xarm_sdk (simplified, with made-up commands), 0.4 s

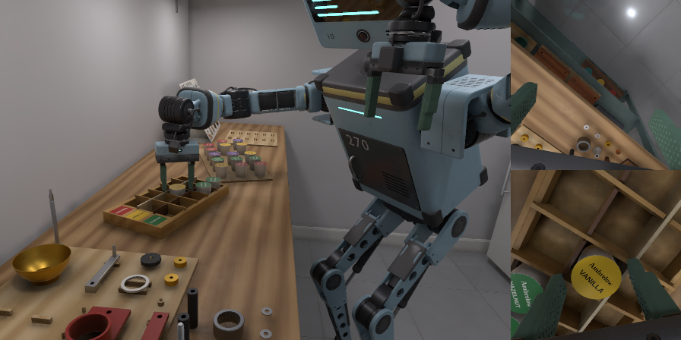R 644 -167 59, 0 0 -100, 99 -11 0, 60. L 385 311 327, 0 0 -100, 0 100 0, 110. Base. Camera 888 750 421, -44 -84 -31, -89 45 5
right.set_servo_cartesian([643.8, -166.6, 59.2, 179.7, 0.1, 83.7])
right.set_gripper_position(467)
left.set_servo_cartesian([385.3, 310.6, 327.2, 180.0, 0.0, -180.0])
left.set_gripper_position(850)
base.move(0.0, 0.0, 0.0)

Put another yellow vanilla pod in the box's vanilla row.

right.set_servo_cartesian([625.6, -191.3, 109.1, 179.7, 0.1, 85.5])
left.set_servo_cartesian([385.1, 310.6, 327.3, 180.0, 0.0, -180.0])
base.move(0.1, 0.1, 0.0)
